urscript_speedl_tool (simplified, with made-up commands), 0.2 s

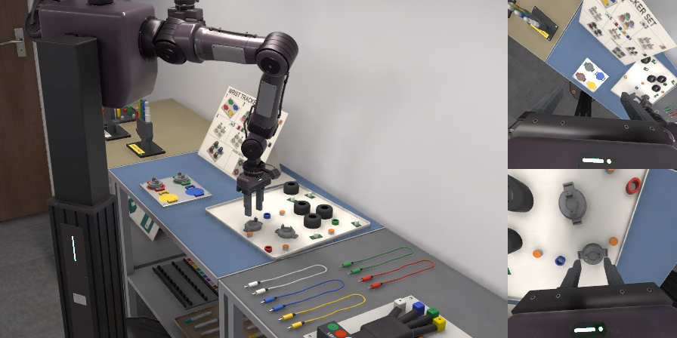R 0 902 1846, -1 100 0, -64 -1 -77, 43. L -227 470 2222, 0 100 0, 91 0 -41, 110. Base. Camera 971, 0 38 92, 100 0 0

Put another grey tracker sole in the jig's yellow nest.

right: speedl(in_tool([-0.003, 0.008, 0.039, 0.01, 0.02, -0.02]), a=5)
right: rq_move(156)
left: speedl(in_tool([0.000, 0.000, 0.000, 0.00, 0.00, 0.00]), a=5)
left: rq_move(0)
set_base([0.000, 0.000, 0.00])
